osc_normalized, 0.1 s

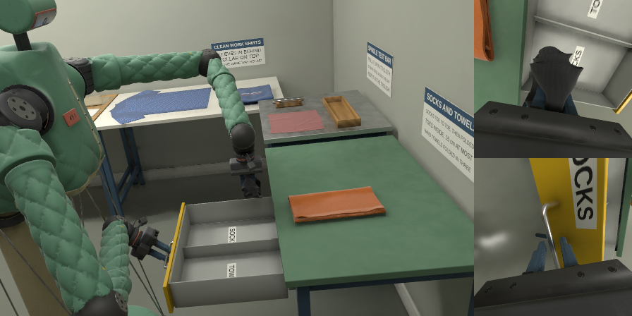R 367 -74 720, 77 0 -64, 64 0 77, 28. L 671 55 881, 0 1 -100, -100 -1 0, 22. Base. Camera 709 -1234 1617, -5 90 -43, 99 0 -11

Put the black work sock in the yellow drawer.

[0.000, 0.000, 0.000, 0.000, 0.000, 0.000, 0.49, -0.117, -0.034, -0.068, 0.000, 0.000, 0.000, 0.78, 0.000, 0.000, 0.000]
